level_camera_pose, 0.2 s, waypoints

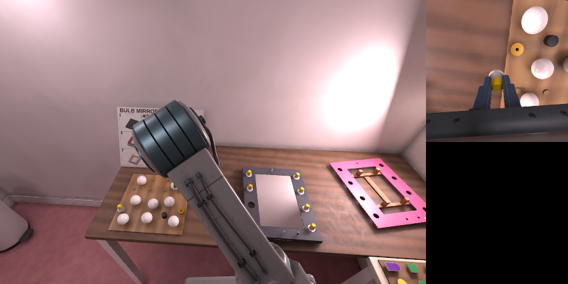R -92 693 468, -1 100 0, -99 -1 -11, 17. Base. Camera 782, 0 67 75, 100 0 0
R477673367499600500401499489017 B500500500

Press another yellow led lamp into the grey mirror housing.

R490673366500600500401500489000
